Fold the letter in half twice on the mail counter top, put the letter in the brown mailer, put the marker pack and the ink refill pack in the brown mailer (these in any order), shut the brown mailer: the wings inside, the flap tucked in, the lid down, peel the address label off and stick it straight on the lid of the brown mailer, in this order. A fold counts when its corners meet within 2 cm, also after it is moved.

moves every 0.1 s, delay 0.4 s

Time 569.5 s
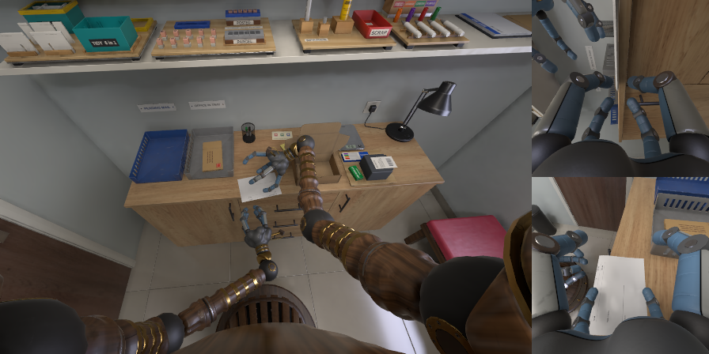C555 R492709401419553476516560578150t500415678i584500679m500585679r415500679e544657314 L486735364472505596569571517044t500532678i532500679m500468679r468500679e433677245 E495555

R500507499 L493499522500502500500t500489500i489500500m500507499r512500500
L494499519t500495500i494500500m500506500r506500500
R500501498 L497499511t500497500i495500499m500504500r506500499
Rm498502501r499502500 Lt500497499i495500498m500505498r505500498
L499500500t500496498i495500497m500505497r505500497
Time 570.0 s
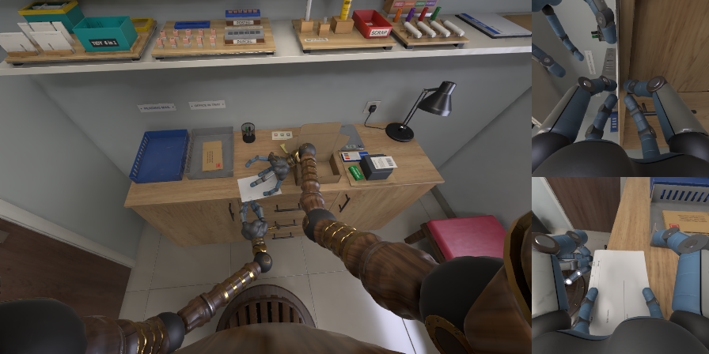C555 R493718402416550480518562577150t500415678i584500679m500585679r415500679e546657315 L483735373476505597570571513023t500521679i522500679m500479680r477500679e434677245 E495555

Rm497503500r498503499 Li495500497
L499499500m499504498r504500498
Rm496504500r497504500 Li495501498
Rm496504500r497504500
Rm496505500r496504500
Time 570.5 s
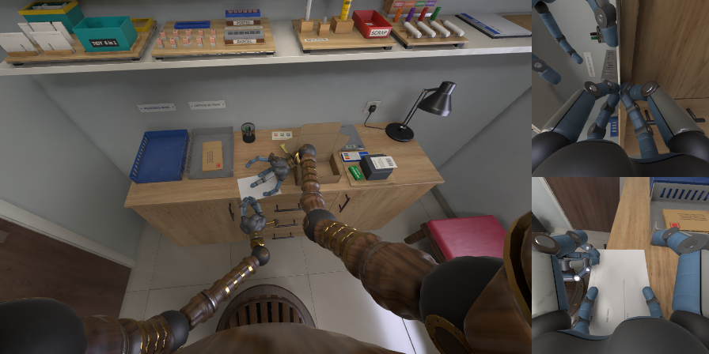C555 R493719402416550480519561577149t500415678i584500679m502583679r417498679e546657314 L481735380477505597570571512006t500513679i514499679m501487678r487500678e436677246 E495555

Rr496505500
Rm495505499 L500498500500500502500
L501492500497500512500
Rm495505499 L502485500495500523500
Rm495506499r496505499 L504481500493500529500e496500501
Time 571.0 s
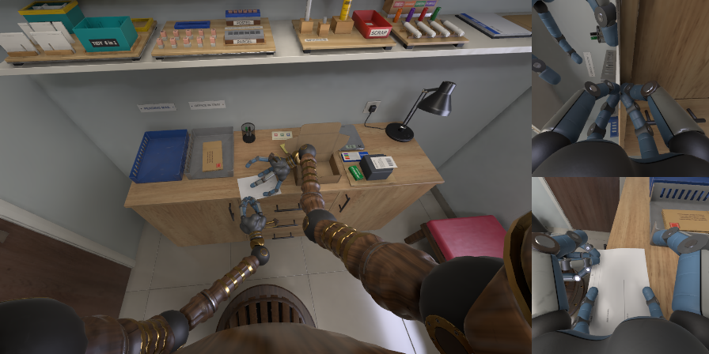C555 R493719402416550481519561577149t500415678i584500679m502583679r417499679e546658314 L481735380477505597570571512006t500513678i513499679m501487678r487501678e436677246 E495555

Rr495505499 L507479501492500531500e498500502
L509480501493500532500e503500502
L511481502493500532500
L514483503492500532500
Rr495505500 L515485503492500532500
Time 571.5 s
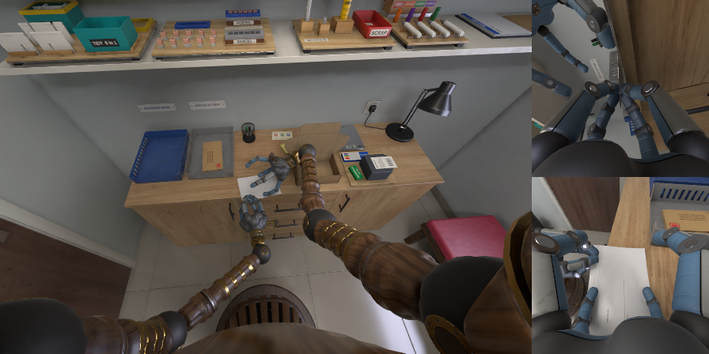C555 R493719402416550480519561577149t500415678i584500679m501584679r416499679e546657315 L482730380476505597546589507006t500513678i513499679m501487678r487500678e434677246 E495555

Rm495506500r495506500 L516487503493500532500
L518489504493500532500
Rm495507500 L519492504493500532500
L520494504492500532500
Rm494507499 L520497504492500532500
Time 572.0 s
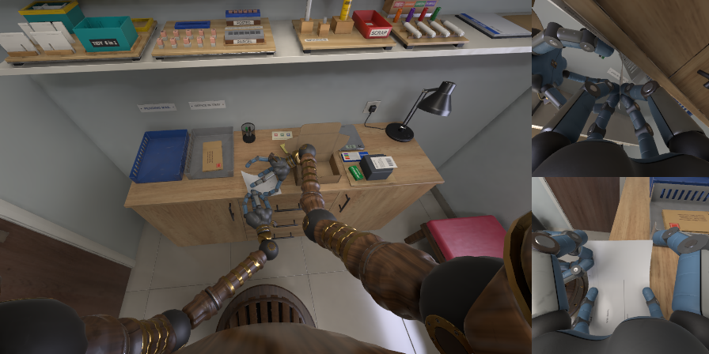C555 R493719402416550480519561577150t500415678i584500679m501584679r416499679e546657315 L488720382474504596486599492005t500513678i513499679m501488678r487501678e438677247 E495555

L519499504493500530500
L512499502496500519500
hold
hold
hold
